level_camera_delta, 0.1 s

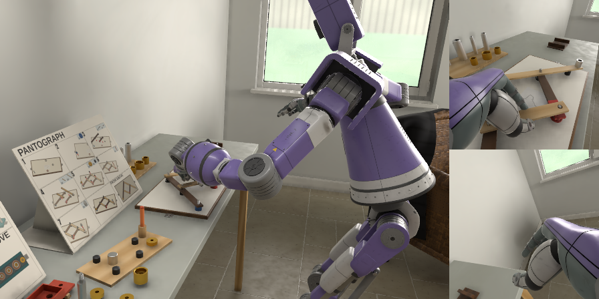R 271 421 1896, -81 58 12, 15 0 99, 19, tips 15 23 124, 15 71 126, 7 44 74, -10 40 66. L -69 553 1364, 45 83 32, 59 0 -81, 7, tips 15 -30 124, 16 -62 126, 7 -44 64, -10 -38 58. Base. Camera 1422, 1 30 95, 100 -4 0

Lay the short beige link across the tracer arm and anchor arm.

R500500500500500500499t500500500i500501499m500500499r500500500 L500506500500500500493t501484495i503517494m500500500r500500500 B500500500
